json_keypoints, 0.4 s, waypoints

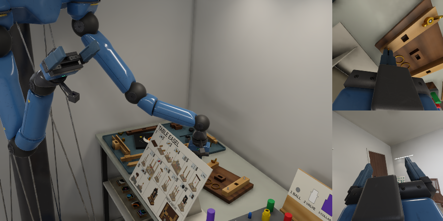R 528 -279 731, 80 -12 59, -14 -99 0, 94. L 590 361 73, -1 0 -100, 93 38 -1, 3. Base. Camera 1156 -900 943, -47 79 -40, 85 52 3
{"right": {"points": [432.1, -265.1, 659.9, 536.3, -222.5, 730.5, 519.9, -335.3, 730.7]}, "left": {"points": [590.9, 360.6, 193.2, 600.7, 364.8, 73.1, 579.7, 356.3, 73.3]}, "base": [0.0, 0.0, 0.000]}

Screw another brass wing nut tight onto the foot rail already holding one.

{"right": {"points": [431.9, -264.6, 660.1, 536.0, -222.0, 730.7, 519.7, -334.8, 730.9]}, "left": {"points": [590.8, 361.2, 192.8, 598.9, 356.9, 72.7, 581.4, 366.6, 72.9]}, "base": [-0.1, 0.1, 0.000]}
